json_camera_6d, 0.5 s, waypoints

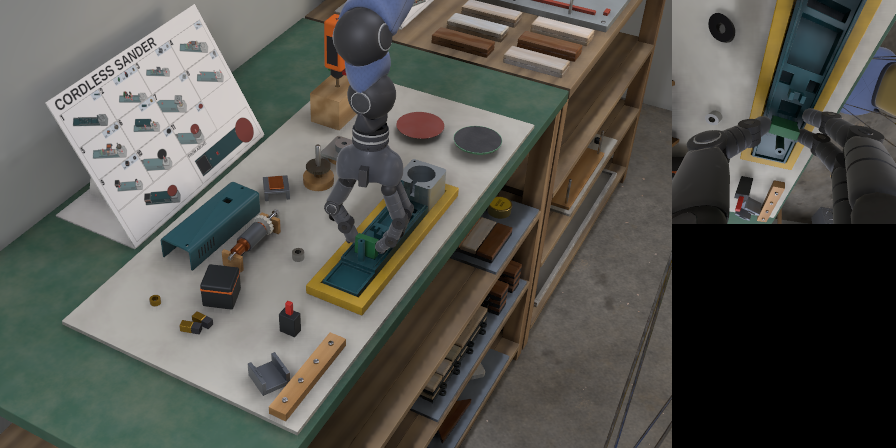R 55 18 1695, -1 85 53, 96 15 -22, 36, tips 0 -28 176, 15 34 178, -15 28 179. Base. Camera 1158, 0 -77 -63
{"arm": {"position": [0.055, 0.018, 1.695], "rotation": [0.265, -0.514, 0.816, 0.964, 0.147, -0.220], "gripper": 0.036, "thumb": [0.000, -0.028, 0.176], "index": [0.015, 0.034, 0.178], "middle": [-0.015, 0.028, 0.179]}, "base": [0.000, 0.000, 0.000]}

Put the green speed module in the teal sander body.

{"arm": {"position": [0.054, 0.025, 1.694], "rotation": [0.261, -0.600, 0.756, 0.965, 0.155, -0.210], "gripper": 0.022, "thumb": [0.000, -0.021, 0.174], "index": [0.015, 0.033, 0.178], "middle": [-0.015, 0.017, 0.175]}, "base": [0.000, 0.000, -0.001]}
